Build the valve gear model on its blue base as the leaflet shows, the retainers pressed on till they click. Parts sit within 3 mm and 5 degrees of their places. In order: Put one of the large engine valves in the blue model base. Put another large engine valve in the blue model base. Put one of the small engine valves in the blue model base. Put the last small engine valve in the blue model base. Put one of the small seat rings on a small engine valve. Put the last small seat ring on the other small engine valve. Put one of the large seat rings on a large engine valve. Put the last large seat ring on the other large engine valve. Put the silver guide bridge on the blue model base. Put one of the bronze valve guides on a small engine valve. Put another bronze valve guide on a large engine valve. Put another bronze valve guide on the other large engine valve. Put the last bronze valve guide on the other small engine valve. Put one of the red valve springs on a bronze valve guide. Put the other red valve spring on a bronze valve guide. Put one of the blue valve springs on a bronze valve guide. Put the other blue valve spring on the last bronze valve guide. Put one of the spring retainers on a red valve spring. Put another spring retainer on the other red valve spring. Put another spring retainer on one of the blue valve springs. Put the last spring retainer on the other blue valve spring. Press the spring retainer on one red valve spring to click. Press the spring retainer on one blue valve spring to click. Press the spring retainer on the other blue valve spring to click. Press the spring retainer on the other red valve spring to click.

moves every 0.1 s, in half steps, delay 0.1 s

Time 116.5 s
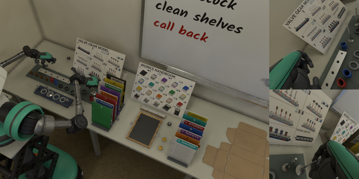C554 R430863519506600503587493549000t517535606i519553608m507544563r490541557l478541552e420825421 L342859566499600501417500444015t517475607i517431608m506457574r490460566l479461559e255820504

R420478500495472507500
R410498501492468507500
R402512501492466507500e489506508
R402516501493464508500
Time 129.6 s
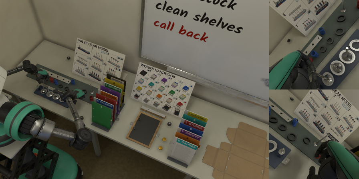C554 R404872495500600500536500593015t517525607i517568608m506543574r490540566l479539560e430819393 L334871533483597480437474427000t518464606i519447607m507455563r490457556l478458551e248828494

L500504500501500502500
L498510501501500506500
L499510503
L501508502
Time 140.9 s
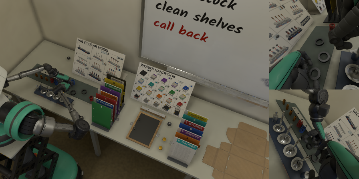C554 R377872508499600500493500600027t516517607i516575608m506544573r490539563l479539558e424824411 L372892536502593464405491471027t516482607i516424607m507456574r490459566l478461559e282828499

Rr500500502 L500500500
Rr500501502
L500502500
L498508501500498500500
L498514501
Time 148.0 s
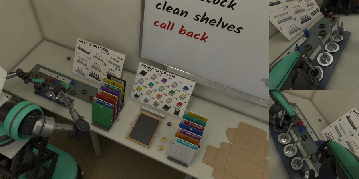C554 R377872508500600500493500600027t516518607i516576608m507544574r490540566l478539560e424824411 L330891528511594469412495452019t517477607i517430608m507456568r490458560l478459555e235826487

L500498500t499505500i499494500m500500502r500500502l500500501
L500492500t499503500m500500504r500502503l500500502
L500486500m500500505r500502503
L500480500r500501503l500500502
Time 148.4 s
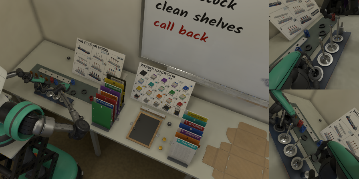C554 R377872508500600500493500600027t516518607i516576608m507544574r490540566l478539560e424824411 L330890528511594469412495452026t516482607i517425608m507456571r490460562l478459556e235826487

L499480498m499500502
L499486498m499500501r500500502
Lm500500501r500500502l500500501
Lm500500501
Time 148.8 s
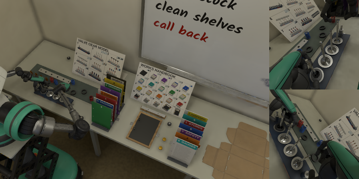C554 R377872508500600500493500600027t516518607i516576608m507544574r490540566l478539560e424824411 L330887527511594469412495452027t516482607i516424608m506456573r490460565l478459558e233825487

hold
Ll501501502
L502506499
L504510498497500499500l501501500
L504512498l500501500
L503512496497502499500
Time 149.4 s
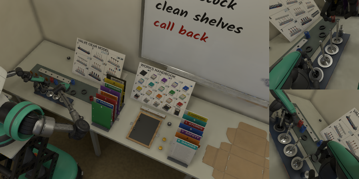C554 R377872508500600500493500600027t516518607i516576608m507544574r490540566l478539560e424824411 L330888527512594468412494452027t516482607i516424608m506456574r490460566l479460560e234825487

L501508497
hold
hold
L500502500
L499506498498500501500
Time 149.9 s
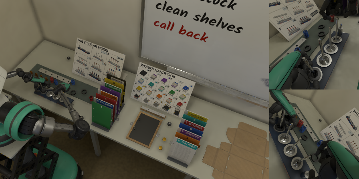C554 R377872508500600500493500600027t516518607i516576608m507544574r490540566l478539560e424824411 L331890527512594467412494453027t516482607i516424608m506456574r490460566l478461560e235826487

L499508498
L500508500
L500506500
hold
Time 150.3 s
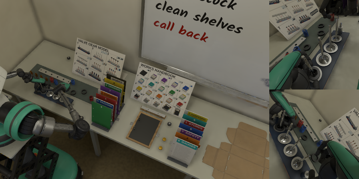C554 R377872508500600500493500600027t516518607i516576608m507544574r490540566l478539560e424824411 L330891527511593466412493453027t516482607i516424608m506456574r490460566l478461560e236827487

hold
hold
L502502499501500502500t501495500i500505500
L502504499
L500504500i501505500
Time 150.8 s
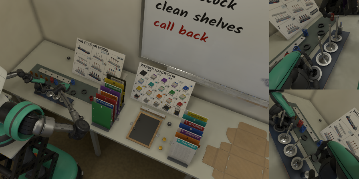C554 R377872508500600500493500600027t516518607i516576608m507544574r490540566l478539560e424824411 L331892526511593466412493453025t516481607i516425608m506456574r490460566l478461560e236827487

Li500500499
Lt499503500i500502499
L499502498t499501499i500504498m500500499r500500499l501500499
Lt500498499i501508498m500500497r500500497l501500497
Lt500495498i501509497
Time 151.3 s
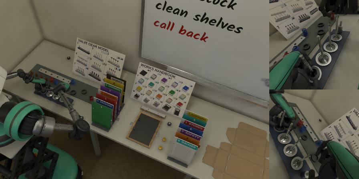C554 R377872508500600500493500600027t516518607i516576608m507544574r490540566l478539560e424824411 L331892527511594466412493453023t516479606i516426608m506456574r490460566l479461559e236827487

Lm500500497r500500497l501500497
L497500499t500494499i501509497m500500497r500500497l501499497
Lm500500497r500500497
Lt500495499m500500497l500500498
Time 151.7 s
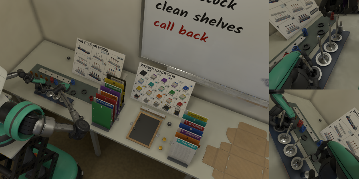C554 R377872508499600500493500600027t516518607i516576608m507544574r490540566l478539560e424824411 L331892527511594466412493453021t516478606i516427608m506456570r490460562l479461555e236827487

Lt500498500i500504499m500500499r500500499l500501500
L497498499t500501500i500500499m500500502r500500502l500501501
Li500499500r500500502
Lt500502500i500498500
Lt500502500
Lt500502500
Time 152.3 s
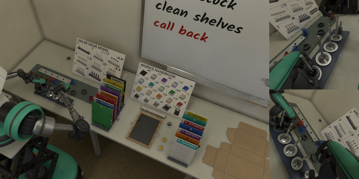C554 R377872508500600500493500600027t516518607i516576608m507544574r490540566l478539560e424824411 L331892527510594466412493453023t516479606i516425608m506456570r491461562l479461555e236827487

L500494500m500500501r500500501l500500501
L500488500t500501500m500500502r500500502l500500502
L500484500m500500503l500500503
L500480500t500501500
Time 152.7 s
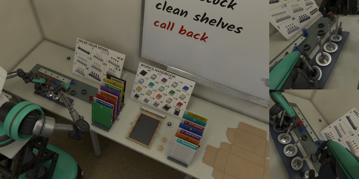C554 R377872508500600500493500600027t516518607i516576608m507544574r490540566l478539560e424824411 L331891526511594466412493453025t516481606i516425608m506456571r491461563l479461556e236827487

L500482500m500500502r500500502
Ll500500501
Lr499499501
hold
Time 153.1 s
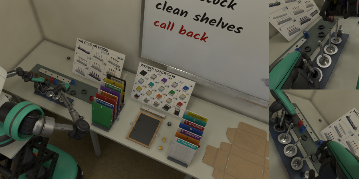C554 R377872508500600500493500600027t516518607i516576608m507544574r490540566l478539560e424824411 L331888527511594466412493453026t516482606i516425608m506456574r491461565l479461559e235826488

hold
R497496506498498501500 L500492500t499505503i499496502
R493488513497496504500 L500480500
R488478527498494508500 L500460500t499504502
R480470543496492514500 L499440498
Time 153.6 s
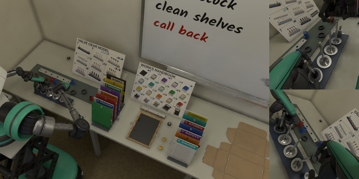C554 R377871509498600499492501600027t516518607i516576608m507544574r490540566l478539560e424823413 L331886527511594466412493453031t516485608i516422610m506456574r490460566l478461559e234825488

R473474558493488517500 L499428498
R468488567492484518500 L500424500
R468514570491484521500 L500436500
R468542567493484520500 L500456500
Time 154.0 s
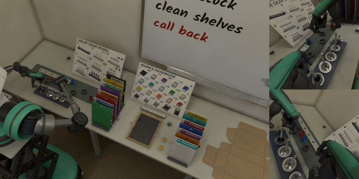C554 R371866521487599494483504598027t516518607i516576608m507544574r490540566l478539560e420822424 L331872526511594467412493453032t515486609i515421610m506456574r490460566l478461559e231820490

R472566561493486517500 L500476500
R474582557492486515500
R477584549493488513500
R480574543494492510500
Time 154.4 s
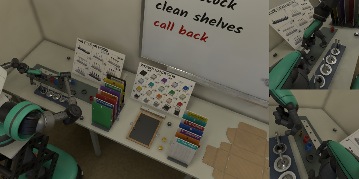C554 R364879534475595485471507595027t516518607i516576608m507544574r490540566l478539560e408824438 L331866526511594466412493453032t515486609i515421610m506456574r490460566l478461559e230819491

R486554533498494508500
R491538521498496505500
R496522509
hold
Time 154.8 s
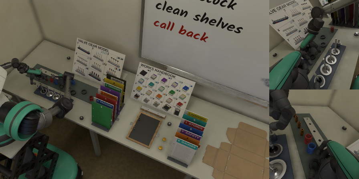C554 R361891541469593480465509593027t516518607i516576608m507544574r490540566l478539560e393822449 L331866527511594466412493453032t515486609i515421610m506456574r490460566l478461559e231819491

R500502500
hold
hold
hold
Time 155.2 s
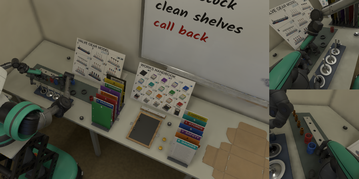C554 R360892541469593480465509593027t516518607i516576608m507544574r490540566l478539560e392822450 L331866526511594466412493453032t515486609i515421610m506456574r490460566l478461559e231819491

R502490499500502500500
R504480498500506500500
R506474499500512500500
R508474498500520500500
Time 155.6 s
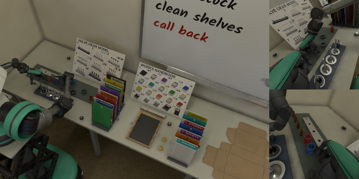C554 R361890542469593481467509594027t516518607i516576608m507544574r490540566l478539560e394822448 L331866527511594466412493453032t515486609i515421610m506456574r490460566l478461559e231819491

R508476498500526500500e537504475
R509482495500532500500
R511488496499534498500
R511496496499536498500
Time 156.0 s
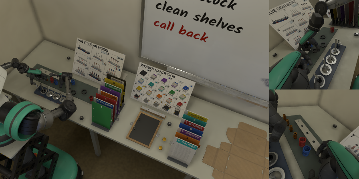C554 R362885541466593487485508599027t516518607i516576608m507544574r490540566l478539560e401823443 L331866527511594466412493453032t515486609i515421610m506456574r490460566l478461559e231819491

R510498497500536500500
R510500497500536500500
R510498497500536500500
R510498497499536498500
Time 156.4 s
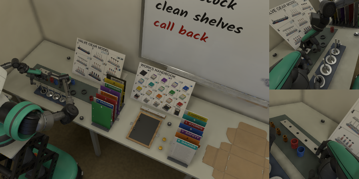C554 R365885541464593496512509599027t516518607i516576608m507544574r490540566l478539560e404826438 L331866527511594466412493453032t515486609i515421610m506456574r490460566l478461559e231819491

R510498497499536498500
R510498497500536500500
R510500497500536500500
R510498497499536498500
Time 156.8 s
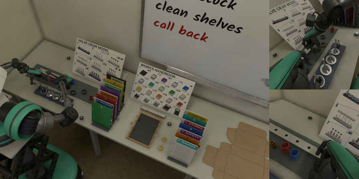C554 R367884541465594506538509592027t516518607i516576608m507544574r490540566l478539560e403829435 L331866527511594466412493453032t515486609i515421610m506456574r490460566l478461559e231819491

R511498499499536498500e490508499
R510500497499536498500e489506501
R510500497499534498500
R510498497499534498500
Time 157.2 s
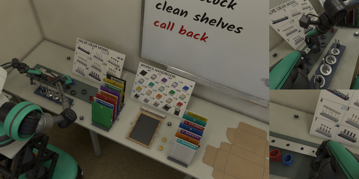C554 R369884540469594514562509578027t516518607i516576608m507544574r490540566l478539560e401832434 L331866526511594466412493453032t515486609i515421610m506456574r490460566l478461559e231819491

R510498497499536498500
R510500497499536498500
R508500498499536498500
R510502497497536499500
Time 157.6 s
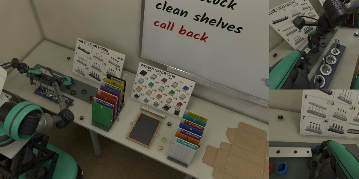C554 R372884540474594521580508559027t516518607i516576608m507544574r490540566l478539560e396833435 L331866527511594466412493453032t515486609i515421610m506456574r490460566l478461559e231819491

R508510498497534499500
R508518498499532498500
R506524499500528500500
R506528499500522500500
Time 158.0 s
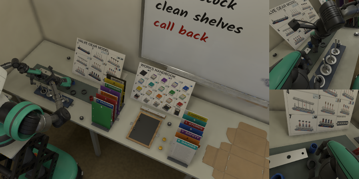C554 R374886540481595526593508537027t516518607i516576608m507544574r490540566l478539560e390834438 L331866527511594466412493453032t515486609i515421610m506456574r490460566l478461559e231819491

R504528498500514500500
R502522499
R502512499499502498500
R500504500
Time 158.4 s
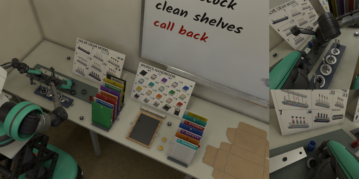C554 R375892540484595528596509526027t516518607i516576608m507544574r490540566l478539560e386835439 L331866527511594466412493453032t515486609i515421610m506456574r490460566l478461559e231819491

hold
hold
R500506500
R499514503501502502500
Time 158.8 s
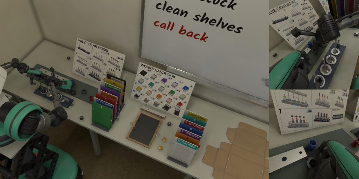C554 R375893540485595528596508526027t516518607i516576608m507544574r490540566l478539560e385834439 L331866527511594466412493453032t515486609i515421610m506456574r490460566l478461559e231819491

R498518501
R500516500
R500510500
R500504500
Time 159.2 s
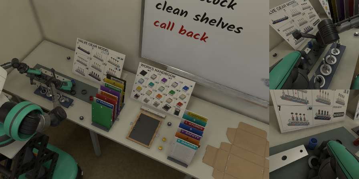C554 R375896540484595528596509525027t516518607i516576608m507544574r490540566l478539560e384835439 L331866527511594466412493453032t515486609i515421610m506456574r490460566l478461559e231819491

R500502500
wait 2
R499504498t501503500i500498501
R498506496498498501500t501505500i501495501
hold
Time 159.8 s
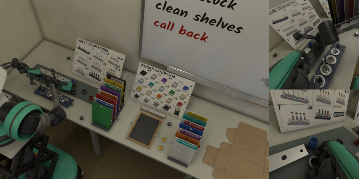C554 R375897540485595529596508525025t516519607i516575607m507544574r490540566l478539560e384834440 L331866526511594466412493453032t515486609i515421610m506456574r490460566l478461559e231819491

R499508498i500495501
Ri500498500
Rt500499499
Rt500501499i500497499m500500497r500500498l501501498
Rt500502499r500500497
Rt500504499i500495500m500500497l501501497
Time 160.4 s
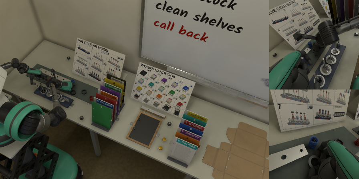C554 R375897540484595528596508526021t517521606i517570606m507544573r490540565l479539559e384834440 L331866526511594466412493453032t515486609i515421610m506456574r490460566l478461559e231819491

Rt500504499m500500497r500500497
R499504498m500500497r500500497l500500498
R498496496m500500497r500500497l500500498e509496500
R497484495500496500500t500504499i501495499m500500497r500500497l500500498
